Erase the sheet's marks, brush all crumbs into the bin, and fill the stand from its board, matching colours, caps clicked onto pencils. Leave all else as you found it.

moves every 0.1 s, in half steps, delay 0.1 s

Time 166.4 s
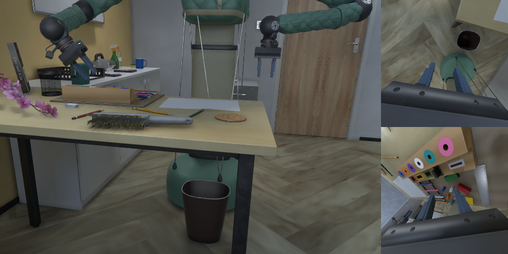C516 R402529543558581509421553532046e358457661 L588530580500600500402500518046e704450623

R501510529462412497500
R501508529462412495500e500496482
R501510529463408493500
R501508529465410490500
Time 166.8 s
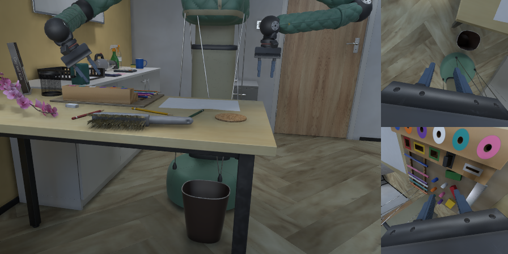C516 R403532548550584520423554466046e357456659 L588530580500600500402500518046e704450623

R501508529468408486500
R501508529469408484500
R501508529471408483500
R501508529474408479500
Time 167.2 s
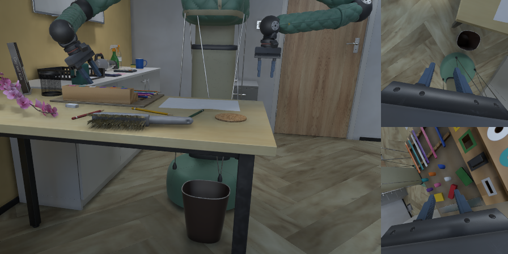C516 R403535555541585532475544414046e357456657 L588530580500600500402500518046e704450623

R501508529475406475500
R501508529477406474500
R501508529480408473500
R501508529483408469500
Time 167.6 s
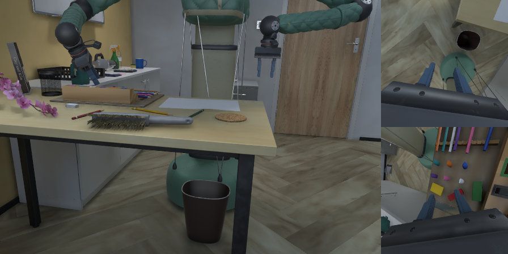C516 R403537560532585541534531411046e357455656 L588530580500600500402500518046e704450623

R499508529485410468500e503496478
R500506527488412466500
R501504523491424469500
R502504519494440474500
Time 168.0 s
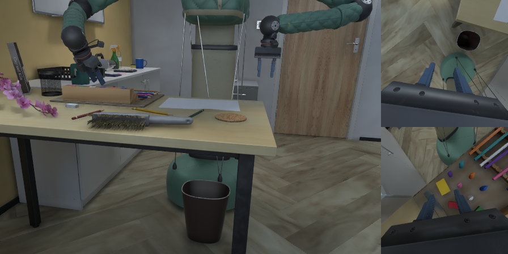C516 R403539566522583552588506452046e357454653 L588530580500600500402500518046e704450623

R500500510497466487500
hold
R501498502500498500500
R500498502
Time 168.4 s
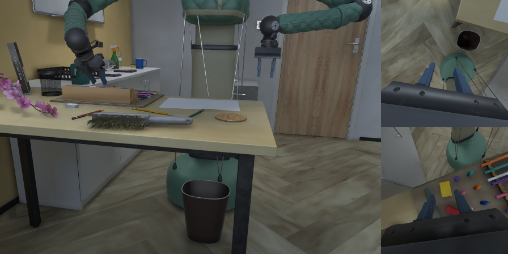C516 R403539567519582554594500466046e358454652 L588530580500600500402500518046e704450623

hold
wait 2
R507516506500500500494
R510536509
R510542511
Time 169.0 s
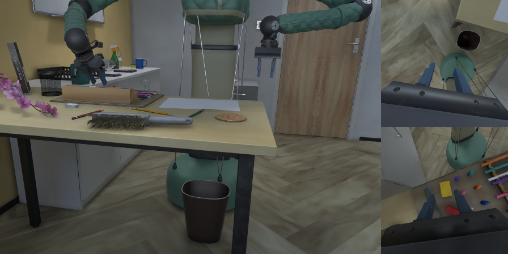C516 R404542567519582554594500466046e359456652 L588530580500600500402500518046e704450623

R506534510
R502518507
R501506504
hold
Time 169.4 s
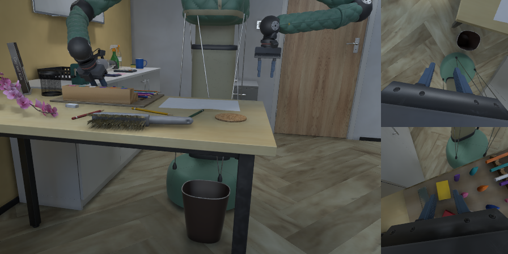C516 R404548568519582554594500466040e360458652 L588530580500600500402500518046e704450623

R501498502498500500460
hold
R500498502500500500500
hold
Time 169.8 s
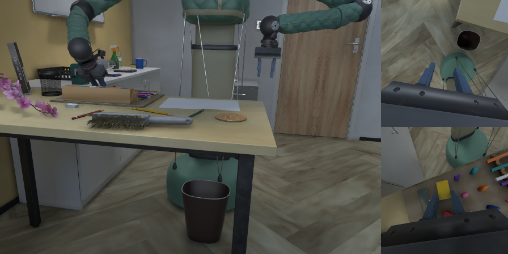C516 R404548568519583553594500466029e360458653 L588530580500600500402500518046e704450623

hold
hold
R502470500
R504442499496500501500
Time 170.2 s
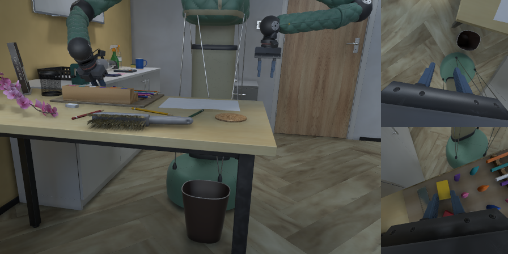C516 R405547568519582554594500466028e359457653 L588530580500600500402500518046e704450623

R515418487481500502500
R532416477467500502500
R540426469456500504500
R545440466451502507500
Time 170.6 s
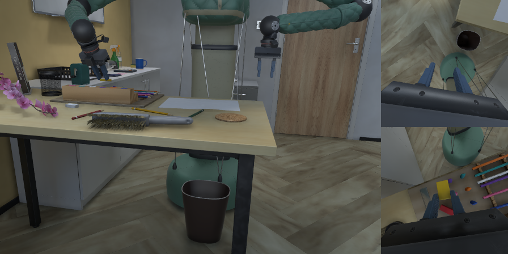C516 R410531564517592536594496467028e354450658 L588530581500600500402500518046e704450623

R544454461447502506500
R538464460447500508500
R532474460447500508500
R528484461449500508500
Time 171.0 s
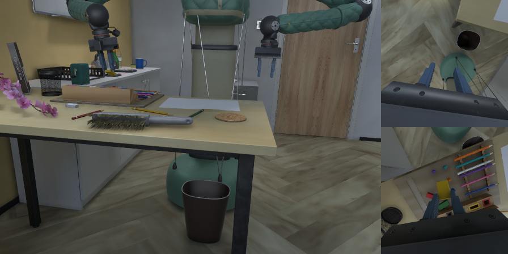C516 R417524557512599505595490469028e351447663 L588530580500600500402500518046e704450623

R525490463447500508500
R523494462446500510500
R521496464446502510500
R519500463448502510500
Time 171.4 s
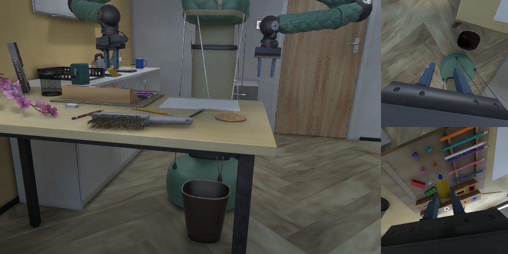C516 R422523548505593464595485474028e351448671 L588530580500600500402500518046e704450623

R519504465448502512500
R519504465448500512500
R518504467448500512500
R516504467445502514500
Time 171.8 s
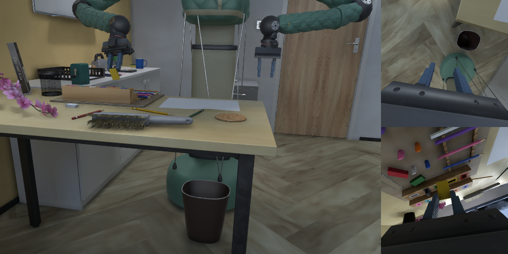C516 R426523540498575434597484479028e355456677 L588530580500600500402500518046e704450623

R516506469447504514500
R514504468447504514500
R514506468447504514500
R515512473449504514500e601612551
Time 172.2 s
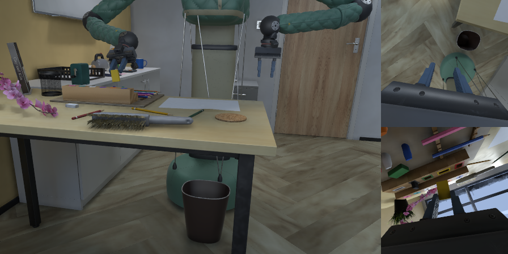C516 R429524533491545411598486483028e367473685 L588530580500600500402500518046e704450623

R511530480460504511500
R507544489473504508500
R503534497
R500514500496502501500
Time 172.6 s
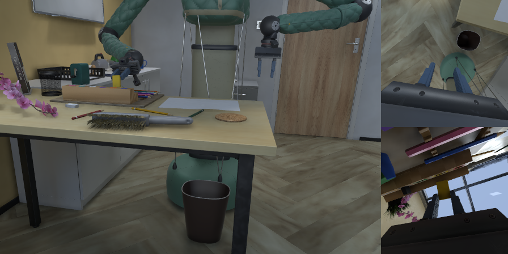C516 R431531530487526404598489484028e384489693 L588530580500600500402500518046e703450623

hold
hold
hold
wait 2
R497500503
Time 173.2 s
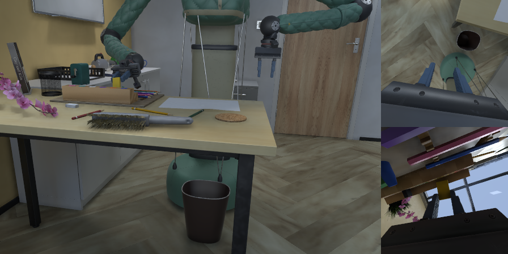C516 R431531530486526404598489483028e384489693 L588530580500600500402500518046e703450623

hold
hold
hold
R500502498
R501506496
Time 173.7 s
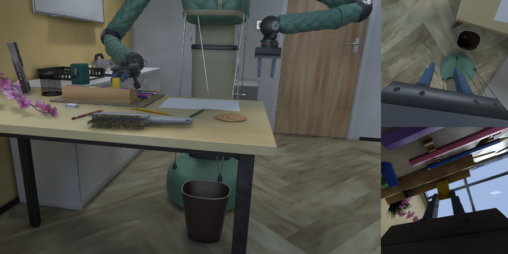C516 R431532530486526404598489483028e384489693 L588530580500600500402500518046e703450623

R500508498
R500506502
R499504506
R496500507
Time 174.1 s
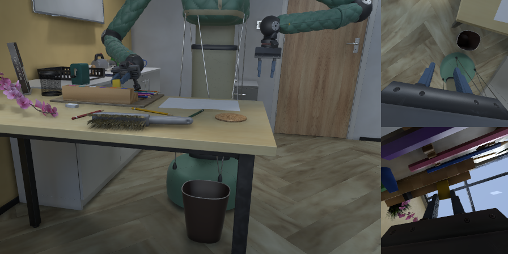C516 R431533529487526404598489483028e385490693 L588530580500600500402500518046e703450623

R496498501512500503500
R498496493526500504500
R498498489534500504500
R500500490536500505500
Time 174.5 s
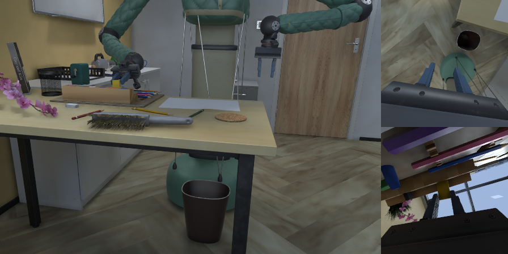C516 R431533529486536408598492482028e378484685 L588530580500600500402500518046e703450623

R500502492534500504500
R501500494532500504500
R501502496522500503500
R502504499
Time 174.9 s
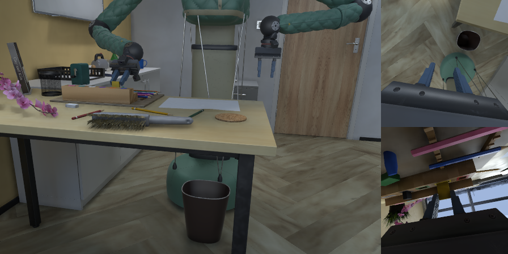C516 R431534527484554417598499481028e372478676 L588530580500600500402500518046e703450623

R502504500
hold
hold
hold
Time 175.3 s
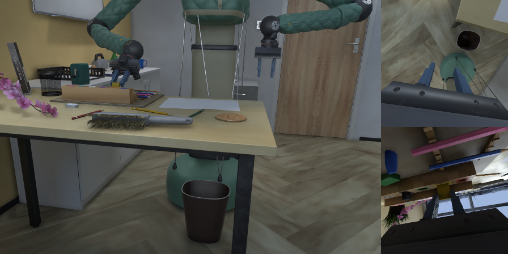C516 R431535527484557419598500481028e372478674 L588530580500600500402500518046e704450623

R500514502
R500526502500500500510
R500522502
hold
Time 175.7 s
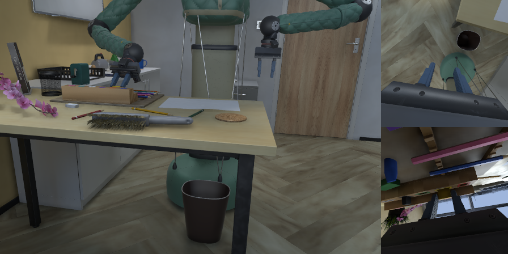C516 R431539526484557419598500481038e373479674 L588530580500600500402500518046e704450623

R500500502
hold
hold
hold
hold
